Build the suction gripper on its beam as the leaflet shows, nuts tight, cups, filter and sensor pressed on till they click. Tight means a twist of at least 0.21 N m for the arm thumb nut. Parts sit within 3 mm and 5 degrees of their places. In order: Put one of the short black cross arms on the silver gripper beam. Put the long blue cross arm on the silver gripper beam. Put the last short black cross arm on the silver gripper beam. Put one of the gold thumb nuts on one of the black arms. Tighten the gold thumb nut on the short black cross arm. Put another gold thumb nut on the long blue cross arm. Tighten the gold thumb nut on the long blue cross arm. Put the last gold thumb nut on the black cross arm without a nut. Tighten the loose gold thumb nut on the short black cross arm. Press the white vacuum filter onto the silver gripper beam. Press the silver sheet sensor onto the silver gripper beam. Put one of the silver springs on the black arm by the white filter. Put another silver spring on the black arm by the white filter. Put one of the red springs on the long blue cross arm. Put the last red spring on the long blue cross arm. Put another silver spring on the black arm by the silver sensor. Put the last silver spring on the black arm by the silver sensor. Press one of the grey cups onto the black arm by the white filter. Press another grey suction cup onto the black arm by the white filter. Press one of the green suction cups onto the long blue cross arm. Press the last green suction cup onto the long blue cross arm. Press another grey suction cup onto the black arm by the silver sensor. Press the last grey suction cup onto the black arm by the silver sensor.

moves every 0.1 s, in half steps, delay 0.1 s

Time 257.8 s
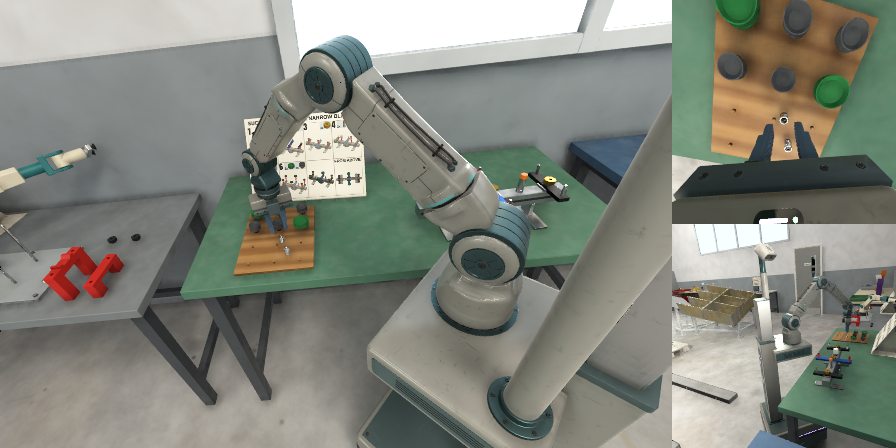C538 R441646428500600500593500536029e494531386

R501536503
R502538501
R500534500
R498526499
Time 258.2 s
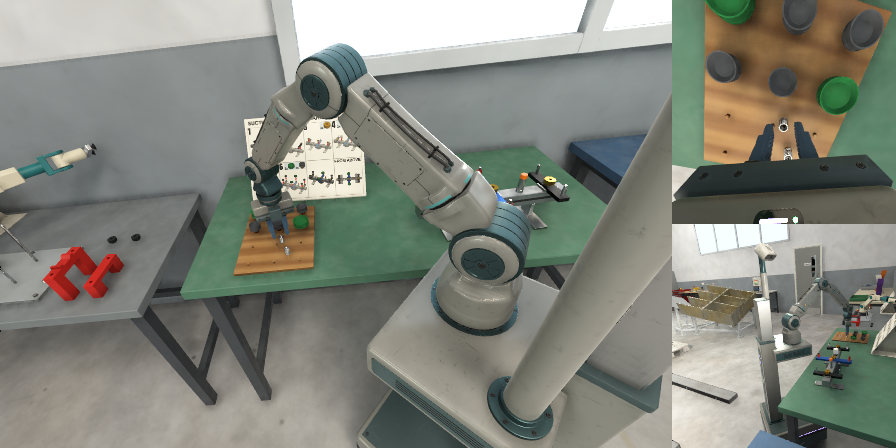C538 R441652428500600500593500536029e492535388

R500514500
hold
hold
hold
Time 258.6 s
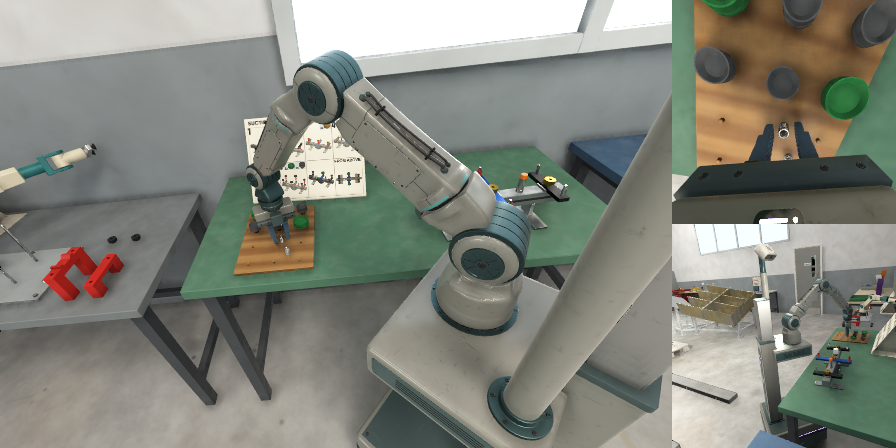C538 R441656428500600500593500536029e491537389

R500500500500500500471
hold
hold
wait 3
R500480500
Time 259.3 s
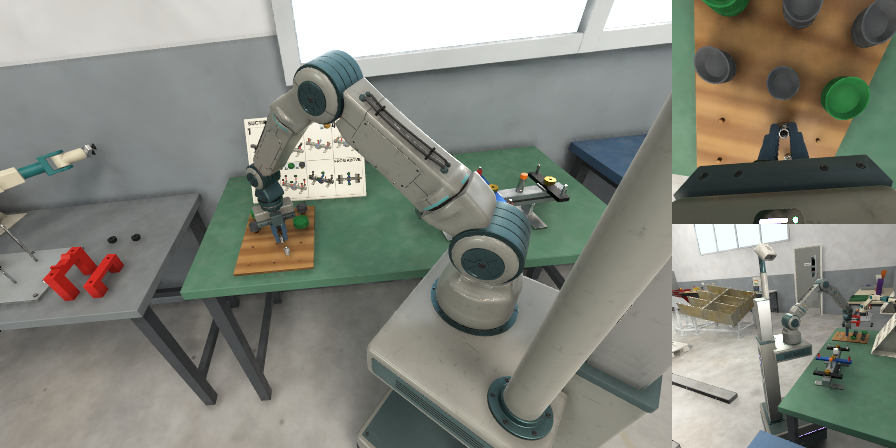C538 R441656428500600500593500536014e491537389

R504458500
R522438500
R545428500
R579432499500498500500
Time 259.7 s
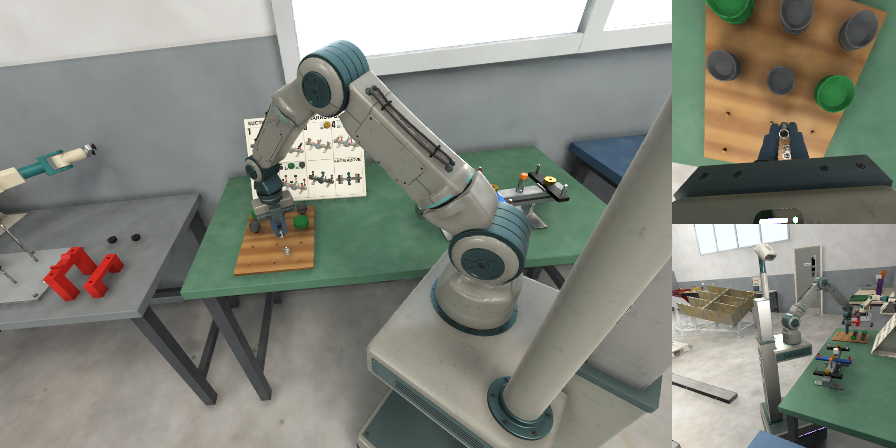C538 R442648428500600501593500536014e494532387

R605444501
R619458504498496499500
R623468504
R623476504498496499500
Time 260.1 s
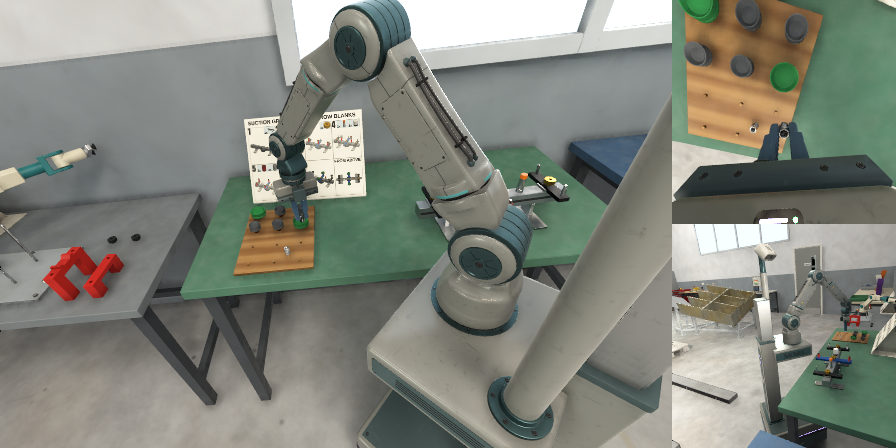C538 R463636429499600501593500538014e510518383

R624478506501496498500
R625480509501496498500
R624482511498494499500
R625482513498494499500
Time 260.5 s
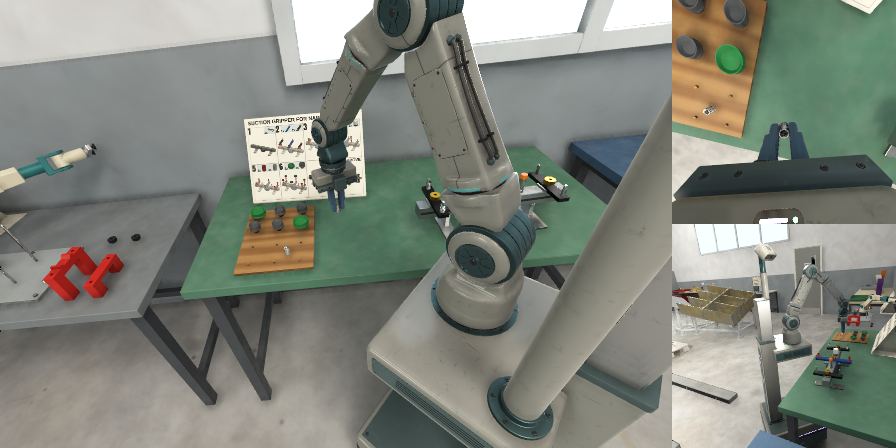C538 R490631430500600501591500541014e526509379

R625480513
R624480515501496498500
R623480517501494498500
R623482519499494497500
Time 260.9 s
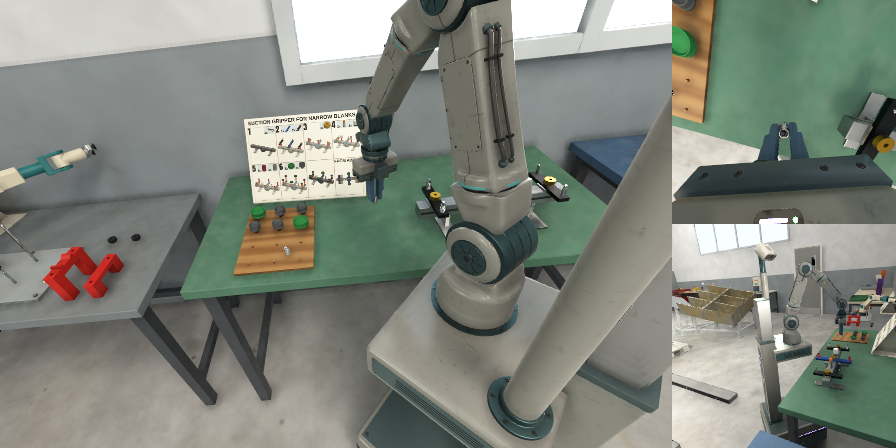C538 R516627433499600500590500544014e539505375

R624482520498494499500
R623480521500494500500
R623480523501496498500
R622480525501496498500
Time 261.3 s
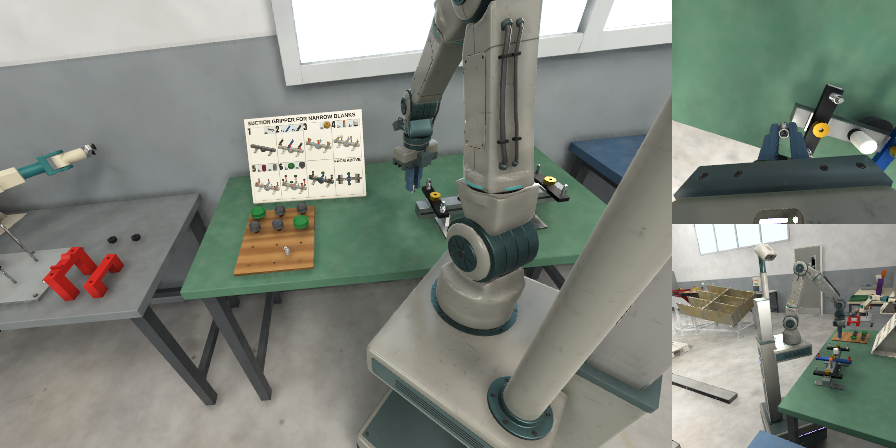C538 R543622437499600500588501548014e548503373

R621482527501494498500
R622482530501494498500
R622480530498494499500
R621480531
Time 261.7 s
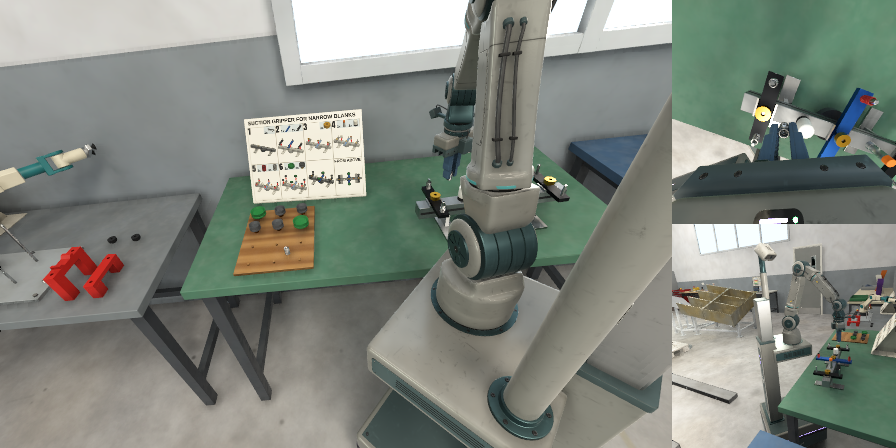C538 R569618442500600500586500552014e554504376

R622482534501496498500
R621482536501496498500
R619482535501494498500
R620486538
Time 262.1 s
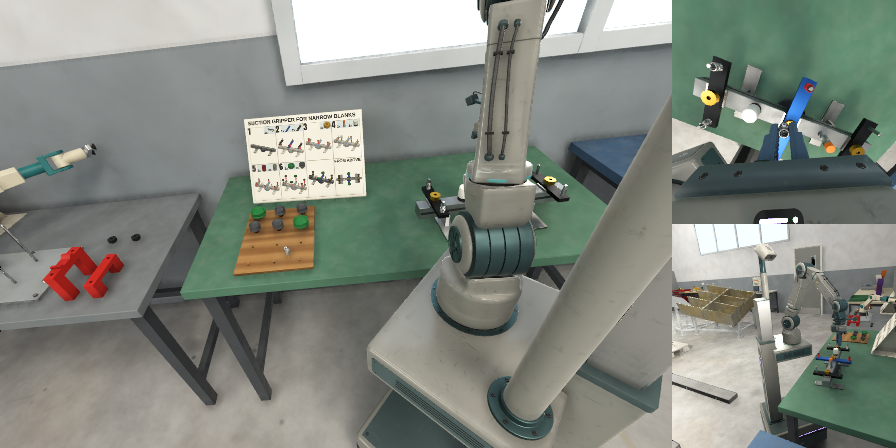C538 R592615448500600500584500554014e560507385

R619490539500496500500
R618500541500496500500
R612512540
R595528534501498498500
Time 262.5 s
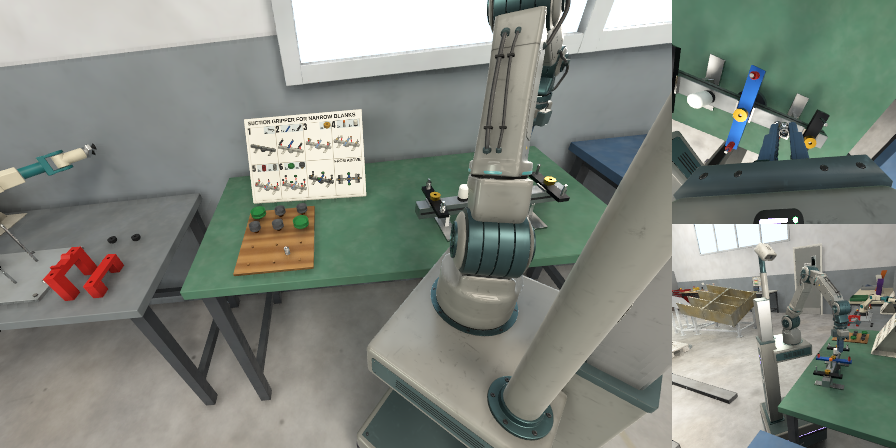C538 R621612458499600499582501557014e571514398

R572538527
R543540517501498498500
R518536509
R504522502
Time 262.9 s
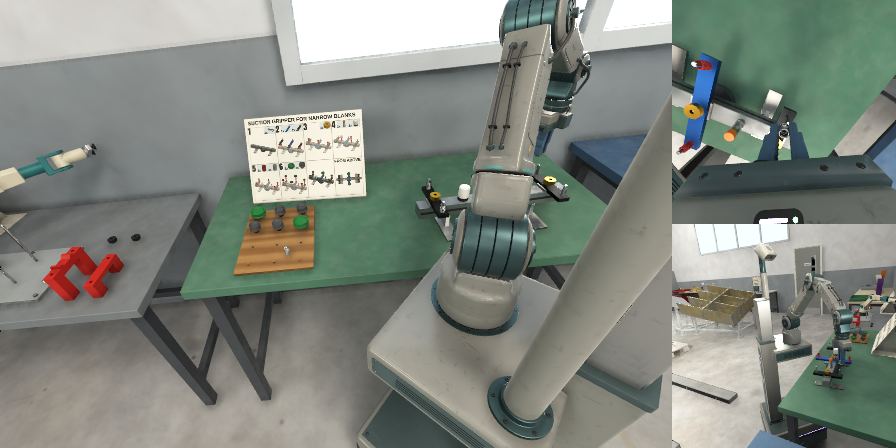C538 R638619464500600499581501559014e581524407

R500508500
hold
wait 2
R501500498
R504500493
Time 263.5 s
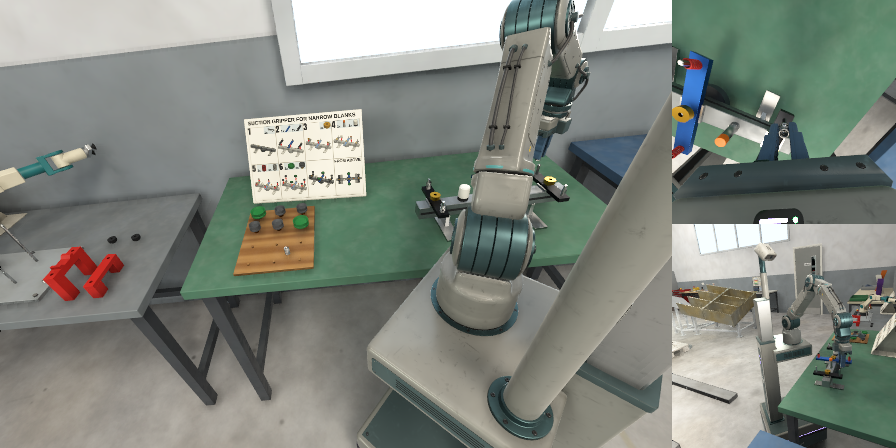C538 R638622464500600500581500559014e581525409

R506502492
R507504490
R505506494
R504508497
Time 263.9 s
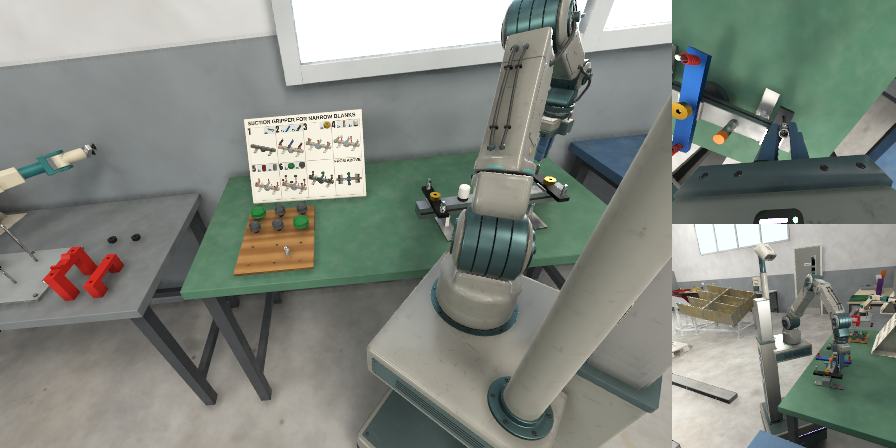C538 R639623462500600500581500559014e582525408

R500510500
R498512499
R498512499
R500510500
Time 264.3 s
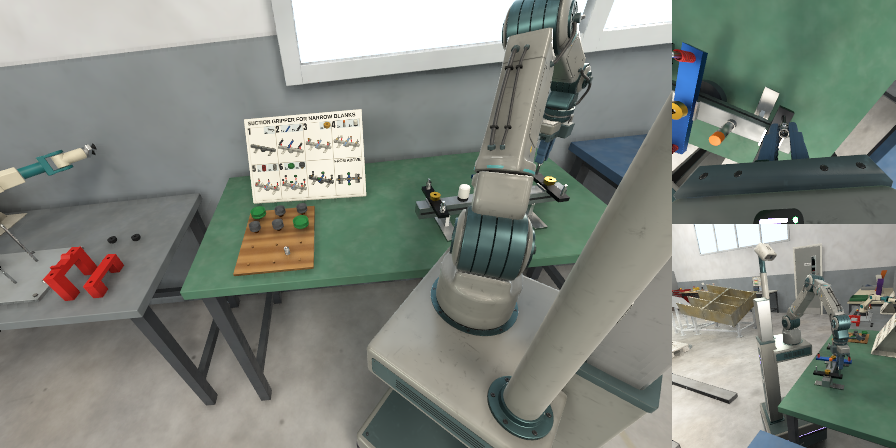C538 R640625462500600500581500559014e583526409

R500510500
R500512500
R500512500
R500512500
